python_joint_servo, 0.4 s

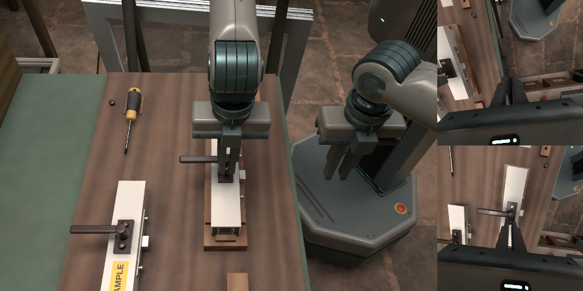R joints 107 -3 -107 62 -67 82 0, 672 100 149, 0 0 -100, -88 48 0, 8. L joints 108 47 -97 122 -76 89 -45, 501 219 166, 0 0 -100, -88 48 0, 17. Torso joints 636. Base. Camera 905 453 790, -30 -51 -80, -87 49 2
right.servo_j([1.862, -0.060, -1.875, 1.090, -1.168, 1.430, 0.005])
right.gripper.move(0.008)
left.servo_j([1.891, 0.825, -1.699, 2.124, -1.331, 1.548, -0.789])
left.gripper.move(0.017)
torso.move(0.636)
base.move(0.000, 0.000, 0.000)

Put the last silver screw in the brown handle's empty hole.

right.servo_j([1.860, -0.056, -1.877, 1.097, -1.170, 1.426, 0.008])
right.gripper.move(0.000)
